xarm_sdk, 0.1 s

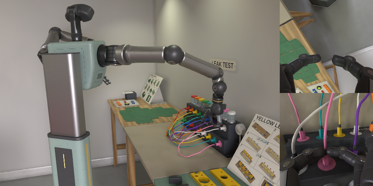R 200 -769 138, 10 12 -99, 80 58 15, 1, tips 0 -11 129, 23 78 145, 0 7 131, -23 78 145. L 430 123 319, 0 0 -100, -10 100 0, 20, tips 0 20 129, 23 -103 129, 0 -18 131, -23 -102 129. Base. Camera -1257 -885 628, 91 35 -20, 35 -93 -4
right.set_servo_cartesian([200.1, -769.3, 137.6, 171.2, -2.0, 126.2])
right.set_gripper_position(4)
right.move_thumb(0.0, -11.0, 129.5)
right.move_index(23.0, 77.8, 145.2)
right.move_middle(0.0, 7.4, 131.3)
right.move_ring(-23.0, 77.9, 145.3)
left.set_servo_cartesian([430.4, 123.4, 319.0, -179.8, 0.1, -174.5])
left.set_gripper_position(132)
left.move_thumb(0.0, 19.5, 128.6)
left.move_index(23.0, -102.7, 129.1)
left.move_middle(0.0, -17.7, 130.8)
left.move_ring(-23.0, -102.5, 129.0)
base.move(0.0, 0.0, 0.0)

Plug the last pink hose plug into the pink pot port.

right.set_servo_cartesian([215.8, -782.7, 144.0, 170.6, -0.7, 126.8])
right.set_gripper_position(0)
right.move_thumb(0.0, 3.2, 119.9)
right.move_index(23.0, 78.2, 145.2)
right.move_middle(0.0, -14.1, 115.1)
right.move_ring(-23.0, 78.7, 144.8)
left.set_servo_cartesian([431.5, 122.0, 318.6, -180.0, 0.0, -174.5])
left.move_thumb(0.0, 19.4, 128.6)
left.move_index(23.0, -102.4, 129.6)
left.move_middle(0.0, -18.3, 130.9)
left.move_ring(-23.0, -102.2, 129.4)
